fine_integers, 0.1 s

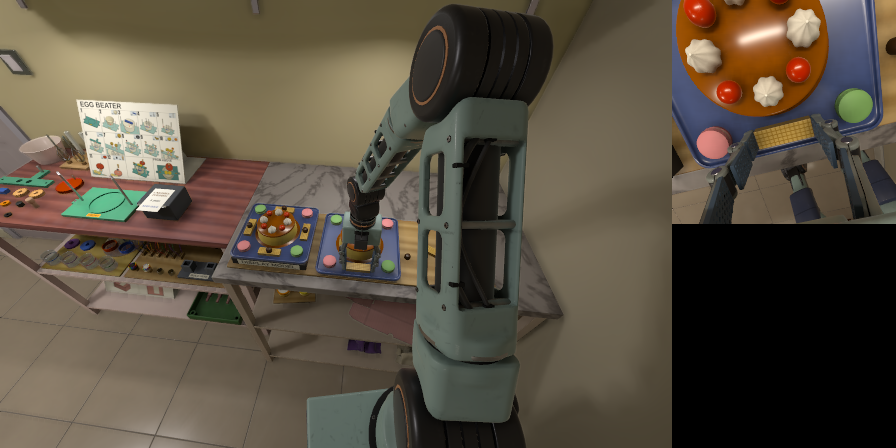R 450 15 41, -1 0 -100, -21 -98 1, 71. Base. Camera 0 127 695, 69 -7 -73, -10 -99 0
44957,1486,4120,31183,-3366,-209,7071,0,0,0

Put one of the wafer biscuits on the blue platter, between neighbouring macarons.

44982,1496,3912,31186,-3367,-176,8082,6,7,2
